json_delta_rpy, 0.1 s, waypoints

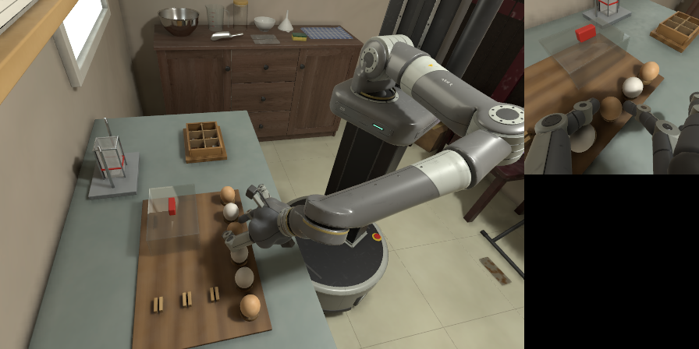R 628 19 60, 15 -72 -68, -97 -23 2, 40, tips 0 -33 176, 30 125 157, 0 30 178, -30 125 157. Base. Camera 940 376 676, -54 -50 -67, -73 68 7

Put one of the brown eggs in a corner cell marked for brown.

{"arm": {"position": {"x": -0.3, "y": 0.2, "z": 0.1}, "rotation": {"roll": 0.2, "pitch": 0.1, "yaw": 0.0}, "grip": 0.17, "thumb": {"thumb_x": 0.0, "thumb_y": 5.5, "thumb_z": 0.0}, "index": {"index_x": 0.0, "index_y": -1.6, "index_z": 1.2}, "middle": {"middle_x": 0.0, "middle_y": -5.0, "middle_z": 0.0}, "ring": {"ring_x": 0.0, "ring_y": -0.7, "ring_z": 0.8}}, "base": {"forward": 0.5, "left": 0.0, "turn_left": 0.0}}
